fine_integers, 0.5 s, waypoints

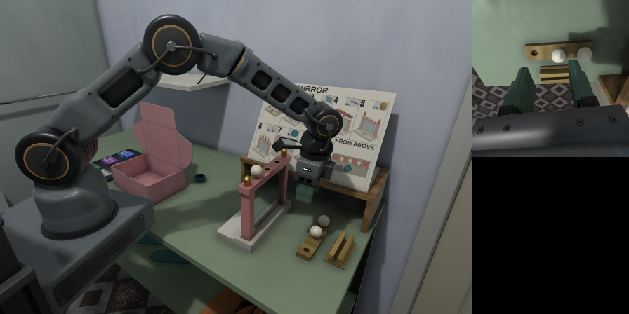R 335 -463 156, 1 7 -100, 99 -14 0, 45. Base. Camera -261 -525 523, 83 36 -42, 39 -92 -1
33451,-46287,15602,-23366,-20294,-726,4475,0,0,0

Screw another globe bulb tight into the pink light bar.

33520,-48850,9407,-14879,-27516,-79,4475,2,0,-3
